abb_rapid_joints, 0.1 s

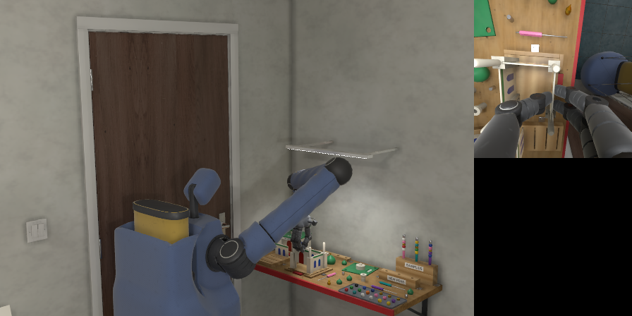R joints 131 25 -120 109 -68 34 -7, 694 -85 131, -5 0 -100, -100 4 5, 0, tips 0 -11 176, 15 9 177, -15 9 178. Torso joints 462. Base. Camera -1581 -1869 1049, 71 69 -16, 70 -72 -1
MoveAbsJ [131.3,25.1,-120.2,109.5,-67.9,33.8,-7.3], vmax, fine, tool0;
g_MoveTo 0.0;
Set_thumb [0.0,-11.1,175.7];
Set_index [15.2,9.4,177.5];
Set_middle [-15.2,9.0,177.8];
Set_torso [461.7];
Set_base [0.0,0.0,0.0];

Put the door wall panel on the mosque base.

MoveAbsJ [129.4,25.4,-120.3,110.3,-67.0,31.4,-6.5], vmax, fine, tool0;
Set_thumb [0.0,1.2,169.8];
Set_index [15.2,0.2,173.3];
Set_middle [-15.2,-1.1,173.5];
Set_base [-0.2,0.0,0.0];
